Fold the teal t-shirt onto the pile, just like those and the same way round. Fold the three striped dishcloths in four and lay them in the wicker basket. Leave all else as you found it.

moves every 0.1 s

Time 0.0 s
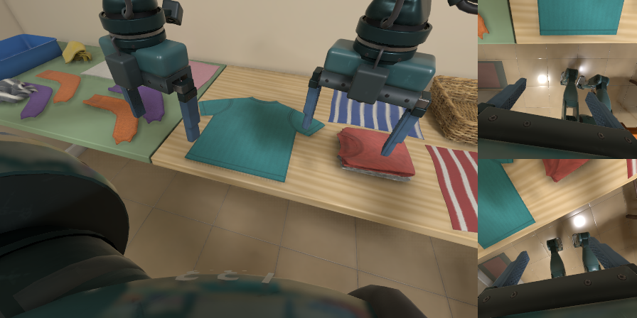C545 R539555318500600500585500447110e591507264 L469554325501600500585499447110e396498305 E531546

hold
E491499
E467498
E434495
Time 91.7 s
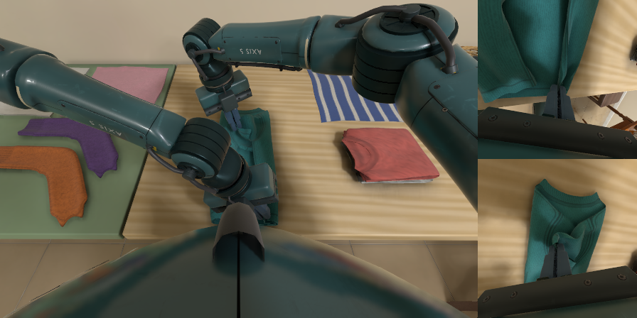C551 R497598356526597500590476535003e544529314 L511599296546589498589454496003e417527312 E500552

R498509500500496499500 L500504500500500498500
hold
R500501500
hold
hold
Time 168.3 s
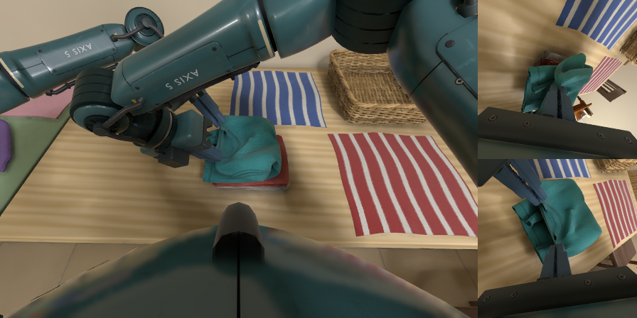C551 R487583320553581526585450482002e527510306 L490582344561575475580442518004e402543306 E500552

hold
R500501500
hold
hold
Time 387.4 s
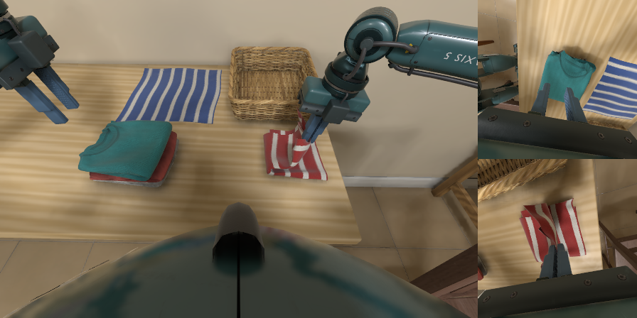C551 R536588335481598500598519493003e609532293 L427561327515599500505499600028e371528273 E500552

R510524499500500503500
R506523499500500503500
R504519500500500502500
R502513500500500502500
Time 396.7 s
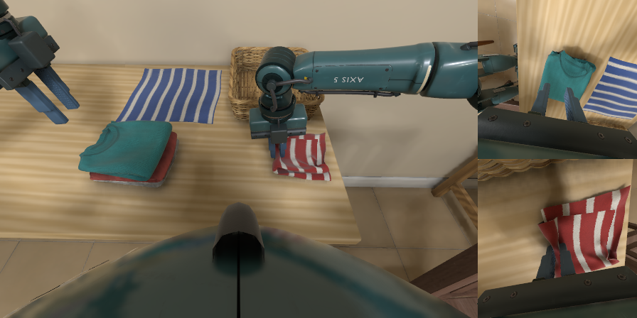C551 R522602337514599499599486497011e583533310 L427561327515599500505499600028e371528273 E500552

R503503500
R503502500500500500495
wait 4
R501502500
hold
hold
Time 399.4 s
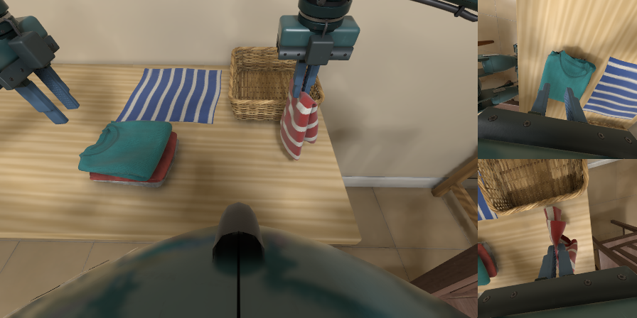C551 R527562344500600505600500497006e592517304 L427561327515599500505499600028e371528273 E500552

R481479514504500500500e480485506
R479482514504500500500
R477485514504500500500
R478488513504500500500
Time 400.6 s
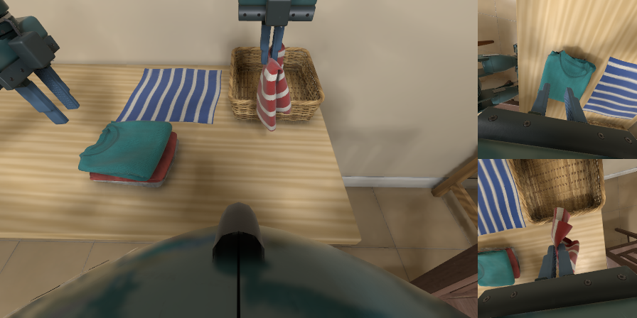C551 R512551353501599513600500497006e576510309 L427561327515599500505499600028e371528273 E500552

hold
hold
hold
hold
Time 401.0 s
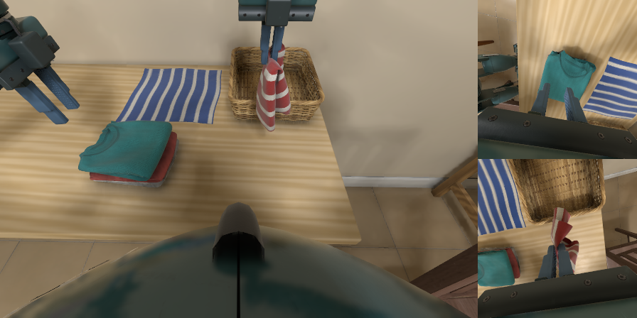C551 R512551353501599513600500497006e576510309 L427561327515599500505499600028e371528273 E500552

hold
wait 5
B504500500
B514500500
B523500499
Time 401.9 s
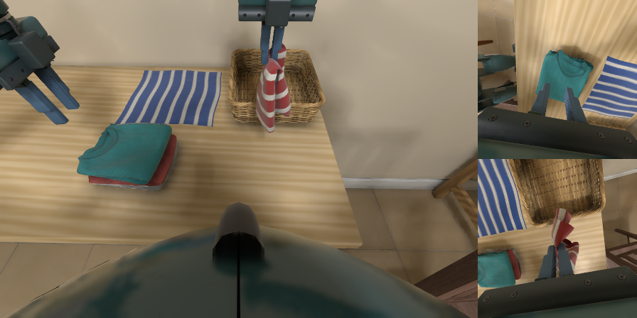C551 R512551353501599514600500497006e576510308 L427560327515599500505499600028e371528272 E500552

B523500499
R500500501
hold
hold
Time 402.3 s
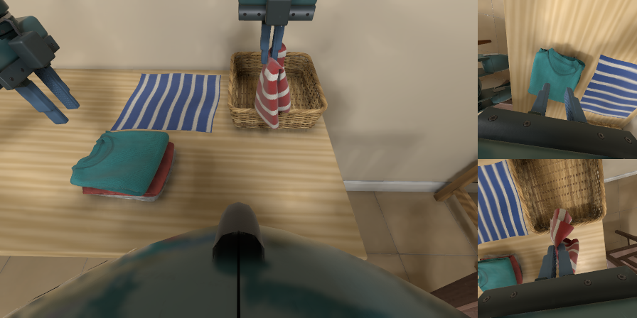C551 R512551353501599513600500497006e576510309 L427561327515599500505499600028e371528274 E500552

hold
hold
hold
hold
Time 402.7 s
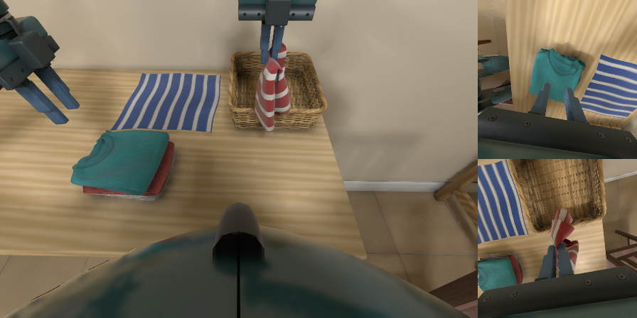C551 R512551353501599513600500497006e576510309 L427561327515599500505499600028e371528273 E500552

R504497503
R509494507501501500500
R515491512502502501500
R519490517503502501500
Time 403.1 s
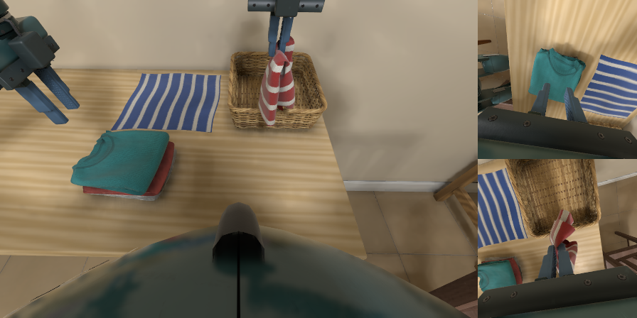C551 R517548356500599515600501495006e578510308 L427561327515599500505499600028e371528273 E500552

R521490521503502501500
R522491523503503500500
R521495524503503500500
R521499526504503501500
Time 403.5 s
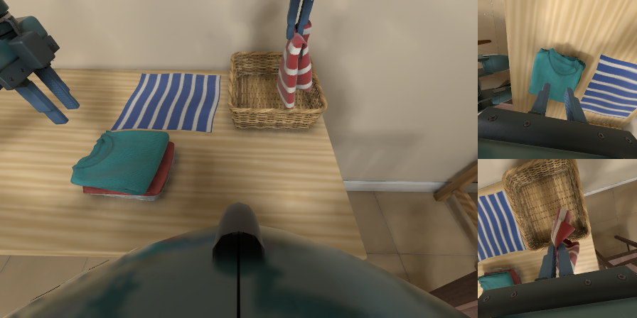C551 R526545366500598519600501491006e580509307 L427561327515599500505499600028e371528273 E500552

R521501528504504501500
R521502529503504501500
R518502528503504501500
R515504527504504501500
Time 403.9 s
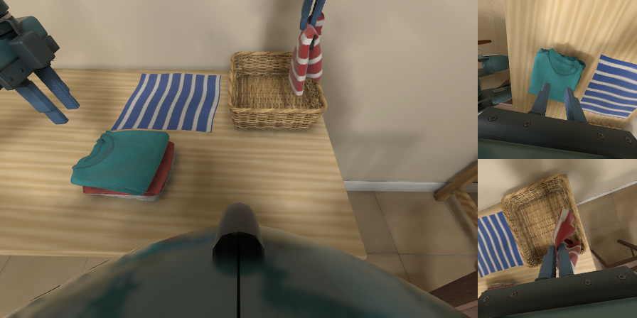C551 R534546378500597524599504485006e580511308 L427561327515599500505499600028e371528273 E500552

R511509525
R507516522503501500500
R504524517502501499500
R502529511502501498500
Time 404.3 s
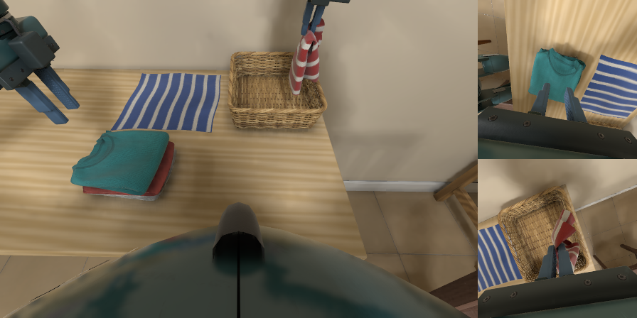C551 R537554387501596527599504483006e577515310 L427561327515599500505499600028e371528273 E500552

R500530505501500497500
R499528502501500497500
R499523501500501498500
R499516500500501498500
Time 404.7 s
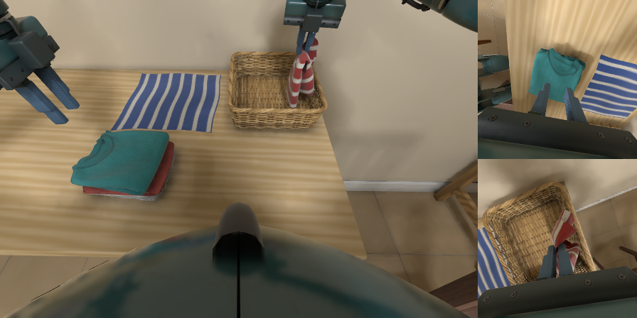C551 R537565388505596527598500482006e577520311 L427561327515599500505499600028e371528273 E500552

R499508500
hold
hold
hold
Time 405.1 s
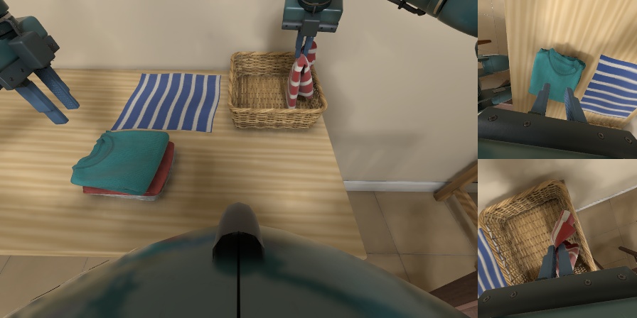C551 R537567388506596528598499482006e576521311 L427561327515599500505499600028e371528273 E500552

hold
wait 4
R499503500500500499500
R497507500500500498500
R493512500500501496500
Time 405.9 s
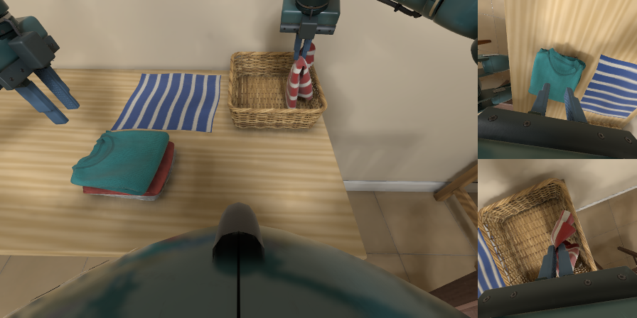C551 R536568388508596528598497482006e576521311 L427561327515599500505499600028e371528273 E500552

R491514501500502495500
R488515501500502494500
R487515501500501494500
R485515500500501495500
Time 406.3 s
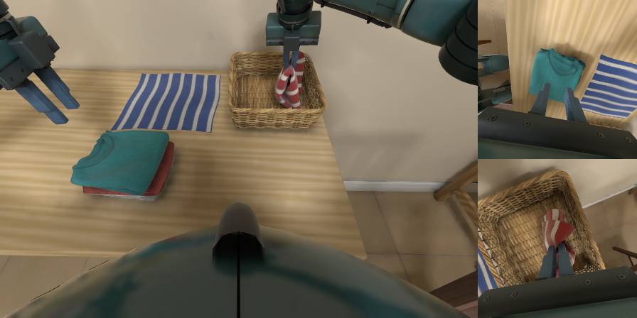C551 R531575388516595527597489480006e569523313 L427561327515599500505499600028e371528273 E500552

R485514500500501495500
R484514500500501496500
R484514501
R485515501
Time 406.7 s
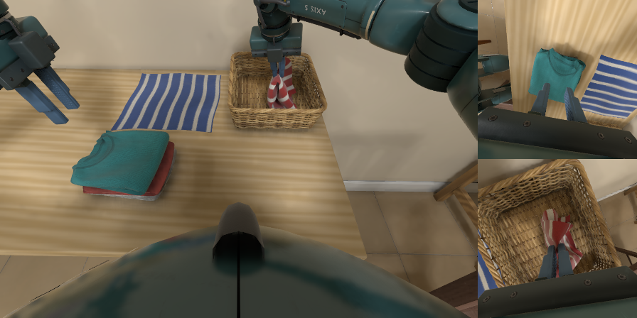C551 R524581389521594527596485479006e560526315 L427561327515599500505499600028e371528273 E500552

R485516500
R485516500
R485516500501499502500
R485518500501499504500
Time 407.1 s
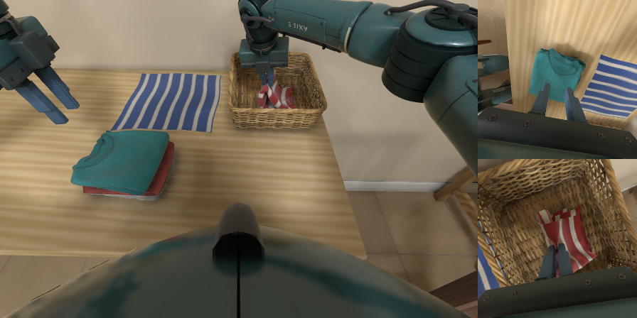C551 R518588388519594527597486479006e555530315 L427561327515599500505499600028e371528273 E500552

R485518500500499505500
R487516500500498505500
R490514500500498506500
R494510500500499505500
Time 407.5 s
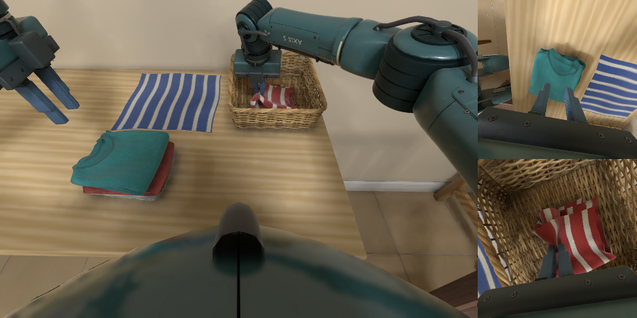C551 R513595389511596527598494481006e554534315 L427561327515599500505499600028e371528273 E500552

R497507500500499503500
R498503500500499502500
hold
hold
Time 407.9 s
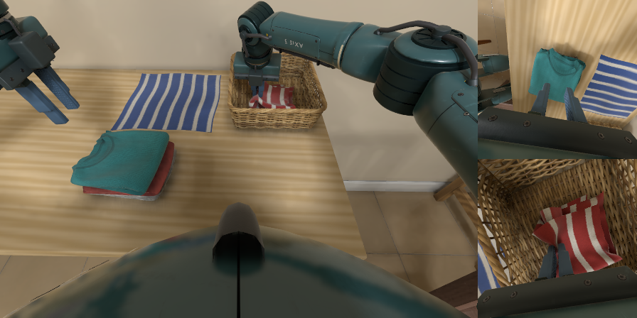C551 R512596388508596528598496482006e555535315 L427561327515599500505499600028e371528273 E500552

R499501500500500500507
R498502500500500501514
R496502500
R496501500500500501506
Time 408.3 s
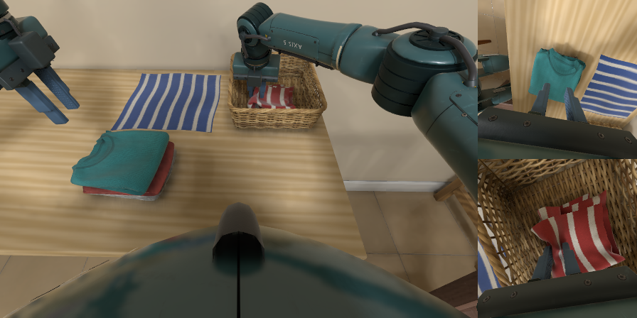C551 R511596389508596528598497482025e554536315 L427561327515599500505499600028e371528273 E500552

R496500500
R496500500
R493501500
R491501500
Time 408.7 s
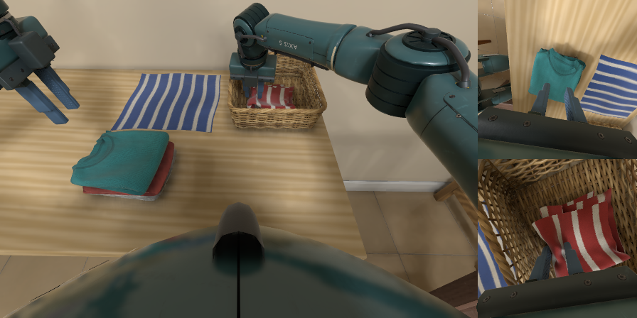C551 R508597389507596527598498482026e552536315 L427561327515599500505499600028e371528273 E500552

R491501500
R491499500
R493496500
R496491500
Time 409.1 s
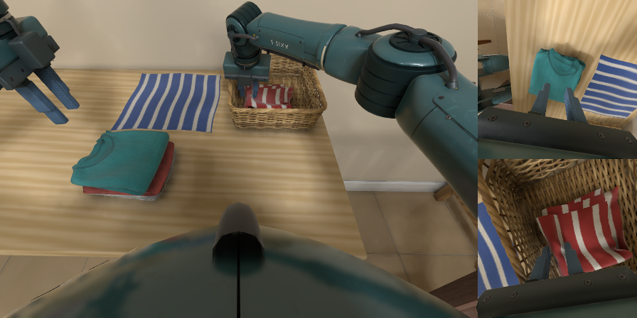C551 R505596389507596527598498482026e548536315 L427561327515599500505499600028e371528273 E500552

R500484500
R504478500
R509471501
R512470500
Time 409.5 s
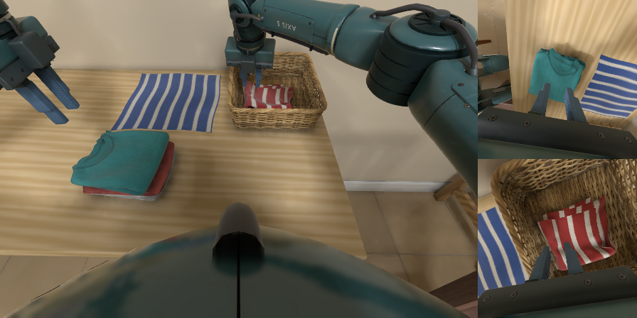C551 R508585389507596528598498482026e551531315 L427561327515599500505499600028e371528273 E500552

R508479500
R503492500
R500500500
hold
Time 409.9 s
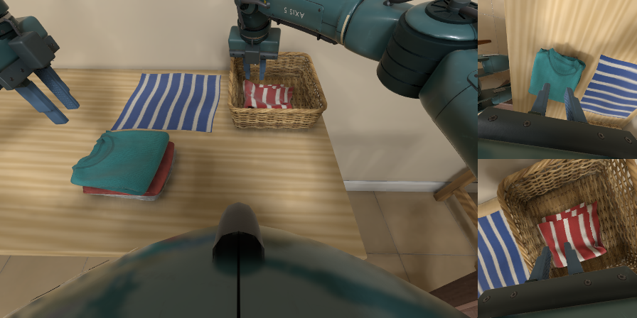C551 R509582389507596528598498482026e553528315 L427561327515599500505499600028e371528273 E500552

R501499499500501500500
R503493496499501501500
R505487492497501503500
R507483490497502504500
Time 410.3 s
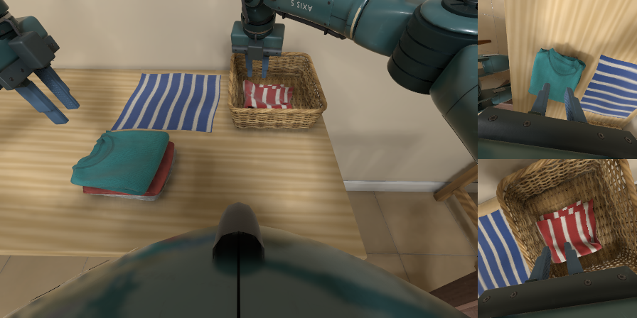C551 R511578386505597525598500481026e556527315 L427561327515599500505499600028e371528273 E500552

R507482490497502504503
R506482490496502503500
R506484491497501503500
R504490495498501502500
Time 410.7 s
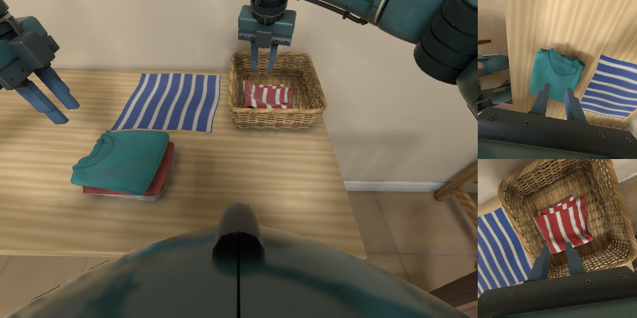C551 R513571382501598521598504479029e562523314 L427561327515599500505499600028e371528273 E500552

R502497498
hold
hold
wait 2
B500501500
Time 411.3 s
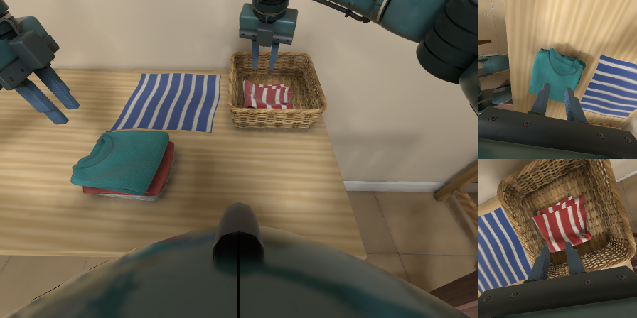C551 R513571382501598521597504478029e562523314 L427561327515599500505499600028e371528273 E500552

B500506500
B500512500
B500518500
B500524500
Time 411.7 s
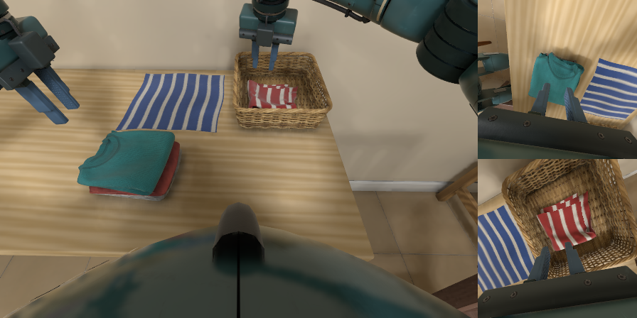C551 R513571382501598521597504478029e562523314 L427561327515599500505499600028e371528273 E500552

B500529499
B500532499
B500534499
B500536500
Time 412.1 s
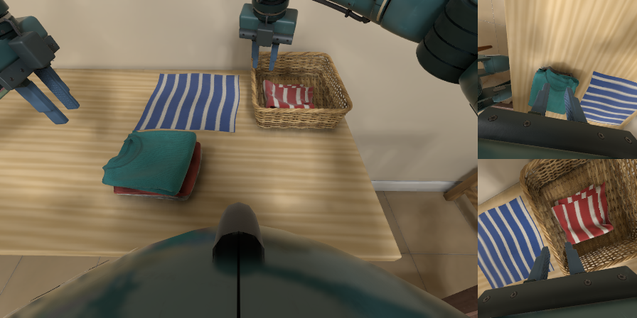C551 R513571382501598521597504478029e562523314 L427561327515599500505499600028e371528273 E500552

B500536500
B500534500
B500532499
B500529499
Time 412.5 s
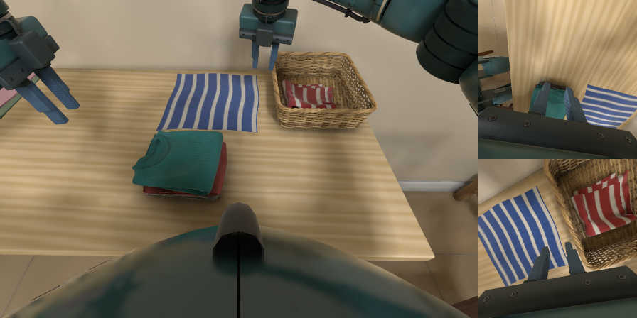C551 R513571382501598521597504478029e562523314 L427561327515599500505499600028e371528273 E500552

B500525499
B500520500
B500514500
B500507500
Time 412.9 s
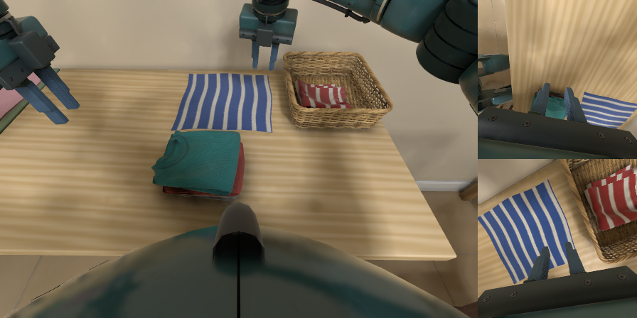C551 R513571382501598521597504478029e562523314 L427561327515599500505499600028e371528273 E500552

hold
hold
hold
hold
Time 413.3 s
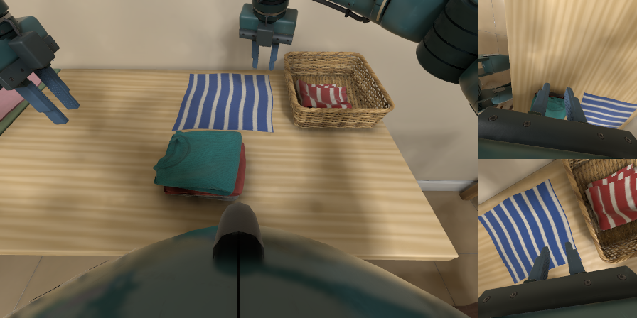C551 R513571382501598521597504478029e562523314 L427561327515599500505499600028e371528273 E500552

hold
hold
R500500499500502500500 L502500502
R500500498500504501500 L504501504
R500500497499505501500 L506502507
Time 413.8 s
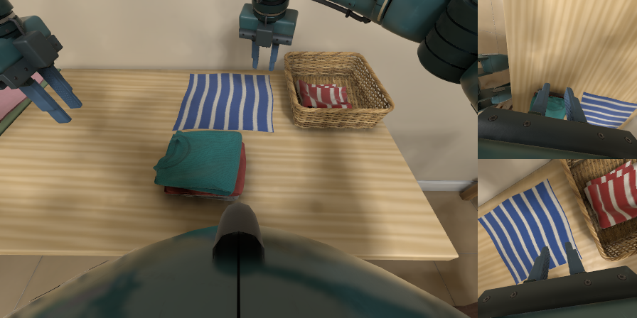C551 R514571382501598521597505474029e563523314 L428561328515599500505499600028e371528274 E500552

R500500496499507502500 L507502509500499500500
R499501495499509502500 L509503511
R500501494498511502500 L511504513500499501500
R501502494498513503500 L512505514
